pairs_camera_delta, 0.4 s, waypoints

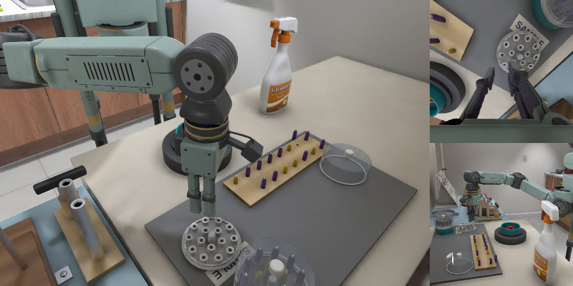R -16 99 497, -2 80 60, -27 57 -77, 27. Base. Camera 456, 2 -80 -60

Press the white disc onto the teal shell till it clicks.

position x=+5 y=+38 z=-25 rotation rx=-0.7 ry=+4.9 rz=+3.9 | base forward=+0 left=+0 turn_left=+0.0
